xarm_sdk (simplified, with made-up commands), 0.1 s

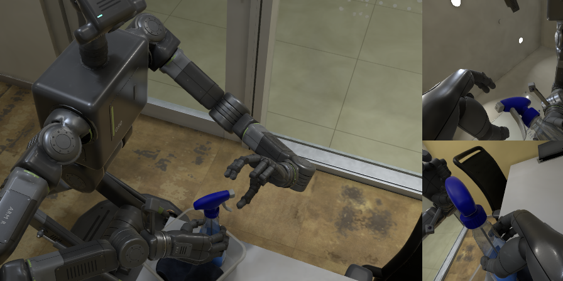R 404 -179 902, 9 84 -53, 100 -10 1, 41, tips 15 21 124, 21 74 125, 4 80 126, -12 81 122, -27 74 109. L 450 -134 1023, -32 -95 1, 32 -12 -94, 74, tips 15 -2 124, 24 -91 125, 6 -92 126, -10 -40 66, -21 -39 59. Camera 646 -774 1939, -25 62 -75, 93 37 0
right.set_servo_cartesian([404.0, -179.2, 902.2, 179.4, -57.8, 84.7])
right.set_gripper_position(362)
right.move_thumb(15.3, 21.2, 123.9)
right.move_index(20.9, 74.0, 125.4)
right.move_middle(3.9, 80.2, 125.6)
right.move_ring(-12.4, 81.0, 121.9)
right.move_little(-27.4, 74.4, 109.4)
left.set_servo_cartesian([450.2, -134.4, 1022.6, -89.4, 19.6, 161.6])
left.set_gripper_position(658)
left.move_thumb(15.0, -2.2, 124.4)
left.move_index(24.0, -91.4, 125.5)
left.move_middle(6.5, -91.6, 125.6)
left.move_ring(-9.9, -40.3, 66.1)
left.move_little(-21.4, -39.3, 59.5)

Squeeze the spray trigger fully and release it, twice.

right.set_servo_cartesian([403.9, -179.5, 902.2, 179.5, -57.8, 84.7])
right.set_gripper_position(233)
right.move_thumb(15.4, 32.9, 121.5)
right.move_index(20.3, 66.9, 124.4)
right.move_middle(4.1, 76.3, 125.1)
right.move_ring(-12.3, 79.4, 121.8)
right.move_little(-27.4, 74.6, 109.4)
left.set_servo_cartesian([445.0, -132.3, 1022.6, -94.0, 26.2, 164.7])
left.set_gripper_position(657)
left.move_thumb(15.1, -2.8, 124.3)
left.move_index(24.0, -91.6, 125.5)
left.move_middle(6.4, -91.5, 125.6)
left.move_ring(-9.9, -40.4, 66.3)
left.move_little(-21.0, -39.3, 59.5)
